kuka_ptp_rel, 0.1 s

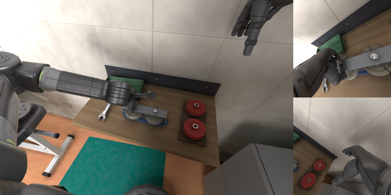R joints 116 36 -74 99 -99 101 -120, 472 -160 1264, 0 0 -100, 100 0 0, 96, tips 15 -12 123, 21 106 124, 4 106 125, -13 107 122, -28 104 102. L joints 95 48 -109 127 46 -79 101, 429 161 941, -1 -1 -100, -97 -22 1, 5, tips 17 -33 106, 18 -60 108, 7 -45 62, -10 -43 56, -22 -42 51. Torso joints 319. Base. Head 14 46. Camera 81 -1 1413, 66 18 -73, 24 -97 -2

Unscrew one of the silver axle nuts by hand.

R: PTP_REL {A1 -0.27, A2 0.07, A3 -0.13, A4 0.29, A5 -0.15, A6 -0.18, A7 0.20}
L: PTP_REL {A1 -1.43, A2 -4.04, A3 1.41, A4 -3.69, A5 4.68, A6 -6.84, A7 10.47}
L: GRIP(0.0)
SET_torso({t1 2.4})
